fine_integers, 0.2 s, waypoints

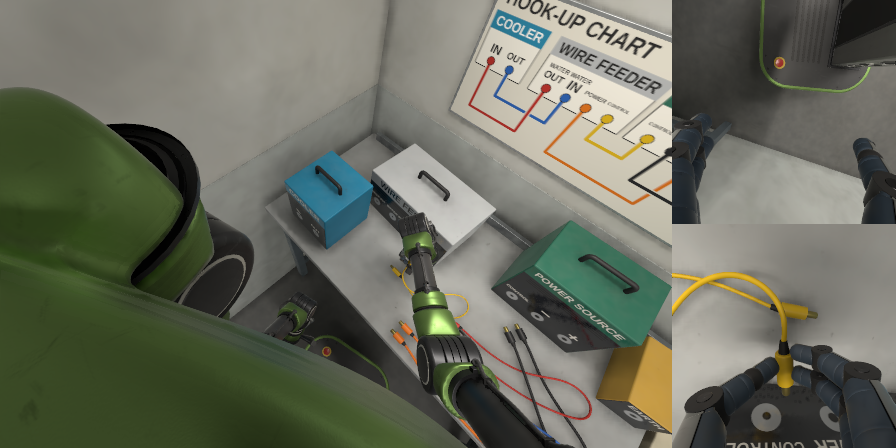R 518 -1 937, 9 12 -99, 5 99 12, 9, tips 0 -13 144, 12 14 146, -12 13 146. L 118 222 744, 1 0 -100, -100 0 -1, 126, tips 0 75 145, 12 -74 147, -12 -74 147. Base. Head 32 61. Camera 88 36 1829, 41 26 -88, 53 -85 0
51814,-112,93726,833,30486,1838,907,0,-1266,14401,1152,1406,14562,-1151,1297,14637,11846,22233,74352,-22143,22203,-200,12610,0,7518,14543,1152,-7408,14653,-1151,-7408,14653,0,0,0,5641,10646

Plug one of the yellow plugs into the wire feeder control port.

52275,-218,93604,3888,30156,1975,0,0,1352,12993,1151,-1070,13280,-1151,-1280,13253,11839,22146,74380,-22133,22187,-294,12610,0,7519,14543,1152,-7410,14652,-1151,-7410,14652,-2,1,0,5641,10646
